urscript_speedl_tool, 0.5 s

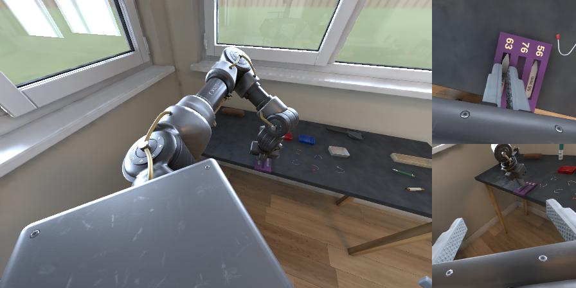R 411 340 37, -54 22 81, 83 4 55, 110. L 214 540 455, 10 93 35, 96 0 -27, 8. Camera 1328, 0 70 71, 100 0 0

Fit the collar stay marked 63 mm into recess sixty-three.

speedl(in_tool([0.000, 0.000, 0.000, 0.00, 0.00, 0.00]), a=5) # right
rq_move(0) # right
speedl(in_tool([-0.001, -0.001, 0.000, 0.00, 0.00, 0.00]), a=5) # left
rq_move(202) # left
